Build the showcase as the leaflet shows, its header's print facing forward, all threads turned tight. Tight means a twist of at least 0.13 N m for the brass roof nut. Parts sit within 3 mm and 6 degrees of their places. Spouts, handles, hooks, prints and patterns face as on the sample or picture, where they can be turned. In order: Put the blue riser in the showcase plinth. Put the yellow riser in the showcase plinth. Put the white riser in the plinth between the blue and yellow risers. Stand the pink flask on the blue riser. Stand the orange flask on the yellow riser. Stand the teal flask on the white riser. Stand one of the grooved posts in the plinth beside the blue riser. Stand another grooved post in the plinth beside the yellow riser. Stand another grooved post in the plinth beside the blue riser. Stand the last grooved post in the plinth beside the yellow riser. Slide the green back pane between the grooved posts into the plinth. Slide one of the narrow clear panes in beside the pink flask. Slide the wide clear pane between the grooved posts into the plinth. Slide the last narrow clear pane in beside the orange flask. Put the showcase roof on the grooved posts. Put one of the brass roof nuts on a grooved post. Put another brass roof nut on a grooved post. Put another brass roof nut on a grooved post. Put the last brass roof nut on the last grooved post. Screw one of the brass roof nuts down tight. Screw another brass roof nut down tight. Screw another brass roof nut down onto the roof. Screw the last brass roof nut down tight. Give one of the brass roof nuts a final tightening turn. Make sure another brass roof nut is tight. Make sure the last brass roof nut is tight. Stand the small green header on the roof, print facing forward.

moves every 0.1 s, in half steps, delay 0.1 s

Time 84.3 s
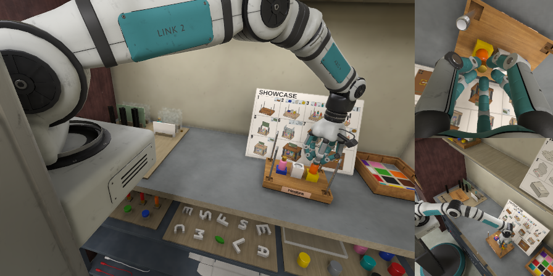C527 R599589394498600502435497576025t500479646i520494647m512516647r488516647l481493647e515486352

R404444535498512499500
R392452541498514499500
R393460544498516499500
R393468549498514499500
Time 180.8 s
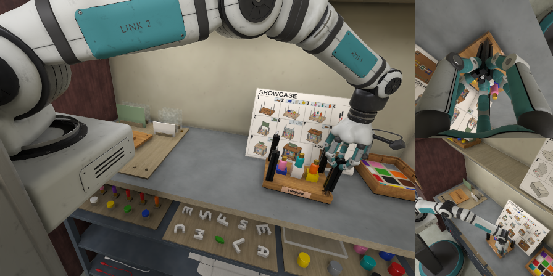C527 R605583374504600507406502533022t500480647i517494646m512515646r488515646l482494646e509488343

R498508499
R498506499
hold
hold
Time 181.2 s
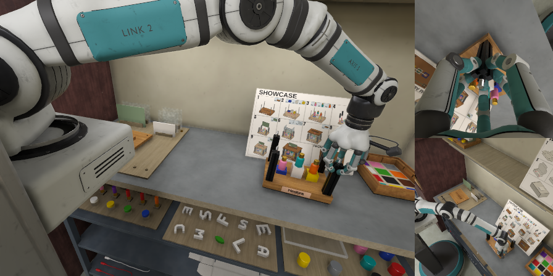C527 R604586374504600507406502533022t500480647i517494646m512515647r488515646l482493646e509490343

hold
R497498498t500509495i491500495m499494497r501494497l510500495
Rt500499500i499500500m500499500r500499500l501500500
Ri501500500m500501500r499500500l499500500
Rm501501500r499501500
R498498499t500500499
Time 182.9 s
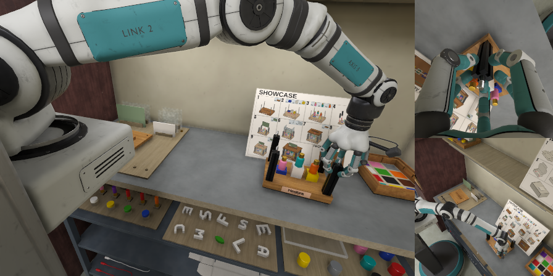C527 R604586374504600507406502533036t500474647i524492646m515521647r485521646l475492647e509490343

R498434499497500500500
R498414499496500502500
R497428500495500504500
R497464498494500505500
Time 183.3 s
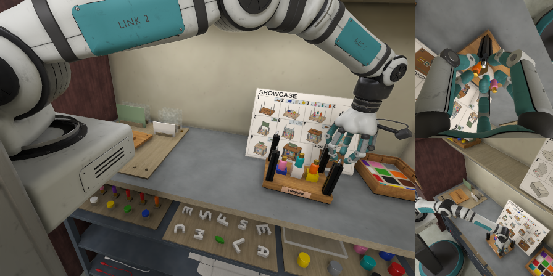C527 R605574374504600506406502533036t500474647i524492646m515521647r485521646l475492647e507485343

R497522498494500505500
R498564499495500504500
R498566499496500502500
R498540499
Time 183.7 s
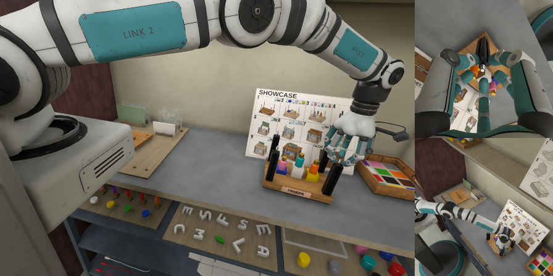C527 R604579374500600501406500533036t500474647i524492646m515521647r485521646l475492647e509491345

R496516499
hold
hold
hold
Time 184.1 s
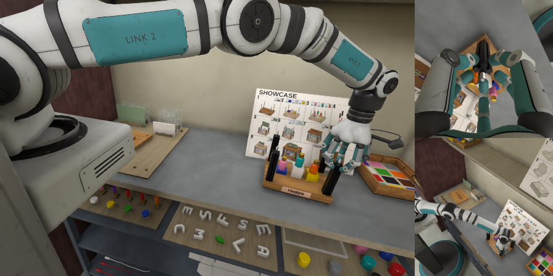C527 R604583374500600500406500533036t500474647i524492646m515521647r485521646l475492647e510494345

Ri501500500r500501501l499500500
Rt500491503i513496504m505507503r495508504l487496504
Rt500472506i540487506m518524506r483524506l460488505
Rt500451503i562480498m529540503r471540503l438480497
Rt500447497i568478484m530541498r470541498l432478484
Rt500465494m522531494r477531494
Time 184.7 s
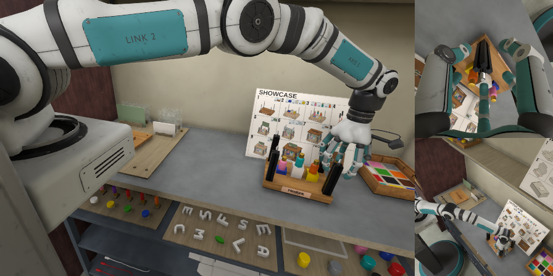C527 R604583374500600500406500533089t500446653i559481653m531542653r470542653l441481653e510494345

Rt500482494r488516494
Rt500494497i512496491l489496492
Ri510497492l492497493
Rm501501499l493498494
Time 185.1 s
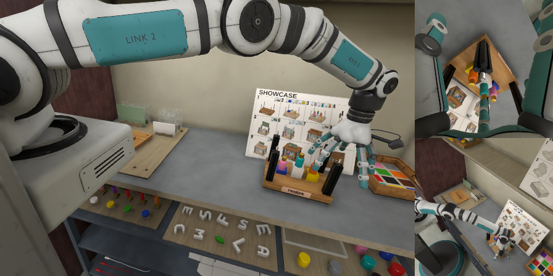C527 R604583374500600500406500533158t500410647i606466635m552572648r448572647l394466635e510494345

R498496499t500505500m500499499r501499500
R498484499t500509500m497496499r503496500
R496470499t500511500m495494500r505494500
R483448507500504500500t500511500m494492500r506492500
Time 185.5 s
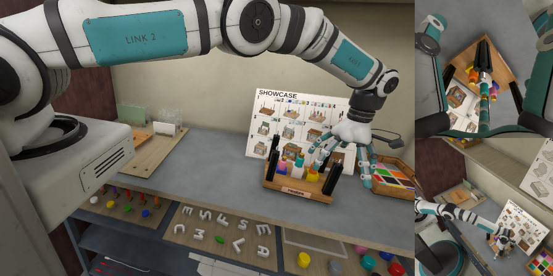C527 R605582374500600500406500533157t500414647i613464629m551571647r449571647l387463629e510494345

R464434519500508500500t500508500m494492500r506492500
R439442537500512500500t500506500m494491500r506491500
R414462551500518500500t500504500m494491500r506491500
R402476561500520500500t500505500m494491500r506491500
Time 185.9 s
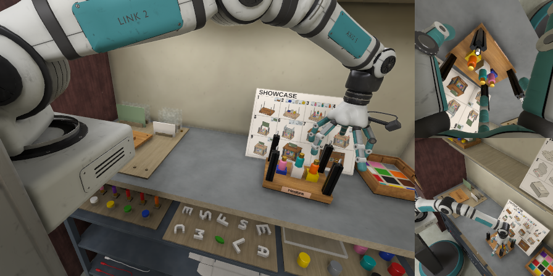C527 R597570379500600500408500538133t500426647i613463629m544561647r456561647l387463629e504479347

R399482563499522502500t500506500m494491500r506491500
R397488564499522502500t500507500m493491500r506491500
R399490565500522500500t500507500m493491500r507491500
R399490565500522500500t500508500m493491500r507491500
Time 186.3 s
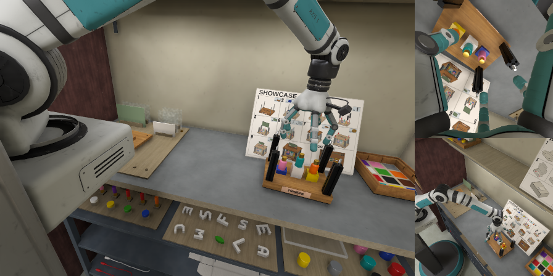C527 R576567393500600500415500553111t500433647i613464629m536550647r463550647l387463629e492463352

R397492564502522501500t500508500m493491500r507491500
R399492565502520501500t500508500m493490500r507491500
R401492567500520500500t500508500m493490500r507490500
R401494567499522502500t500509500m493490500r507490500
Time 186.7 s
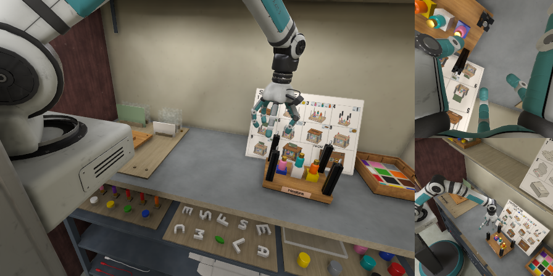C527 R554565407501600500425501566086t500443647i613464629m528539647r471539647l387463629e480453356

R401496567500522503500t500510500m493490500r507490500
R402496568502522501500t500511500m493490500r507490500
R402496568502522501500t500511500m493490500r507490500
R410496561500520500500t500511500m493490500r507490500
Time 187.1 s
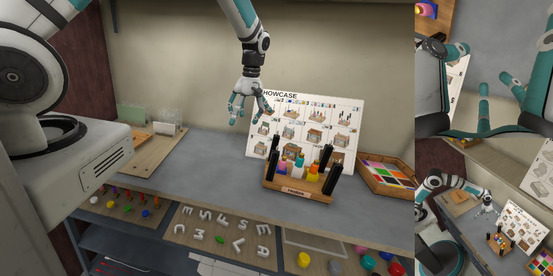C527 R535565420500600500435500576063t500453647i613464629m521529647r479529647l387463629e470449362

R423496553500516500500t500511500m493490499r507490499
R443498538502512501500t500511500m496495499r504494499
R466498523502508501500t500511500m496495499r504495499
R484496508t500511500r503497500
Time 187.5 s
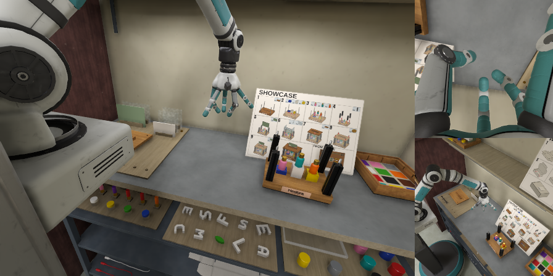C527 R516564434501600500448501585033t500469647i613464629m512517647r487517647l387463629e463447366

Rt500511500
Rt500503499i499500500m498497499r503497499
Rt500501500i500500499m500500501r500499500
Rt500502500i500500499m500500501
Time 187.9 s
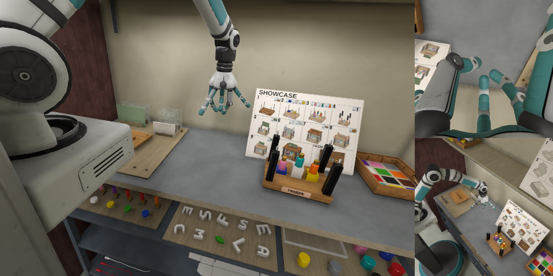C527 R514564435500600500449500586020t500480647i613464629m510514646r490514647l387463629e462447366

Rt500506498i500500501m499498498r502497498l501500501
R501500498t500501500i501500500m500499500r500501500l500500499
R502500497t500501500r500501500
Rt500499501m501501501
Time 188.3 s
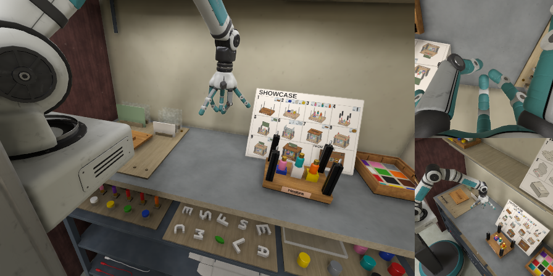C527 R514564435500600500449500586015t500484646i613463629m509513646r491512646l388464630e462447366

Rl496499496
Rl496499496
hold
B500503500
B499515500
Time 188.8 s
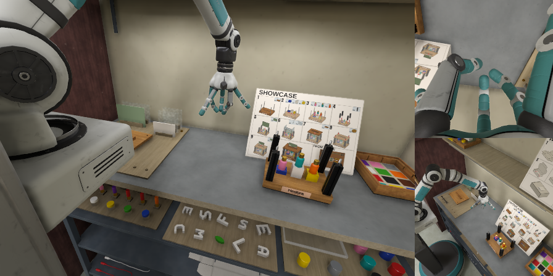C527 R514564435500600500449500586018t500483647i613464629m510513647r490514646l390464632e462447366

B499530501
R490496500 B498540501
B498541501
B499532500
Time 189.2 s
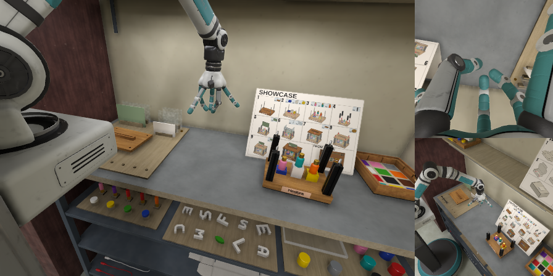C527 R500564438500600500449500586018t500483647i613464629m510513647r490514646l390464632e451447369

B500516500
hold
hold
hold
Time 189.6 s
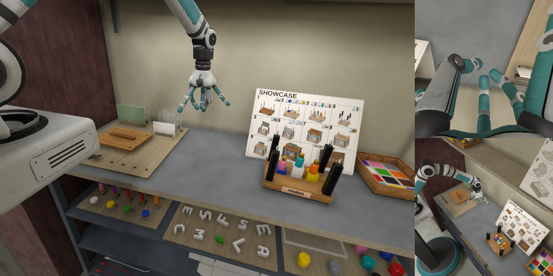C527 R495565440500600500449500586018t500483647i613464629m510513647r490514646l390465632e443447371

hold
hold
hold
hold
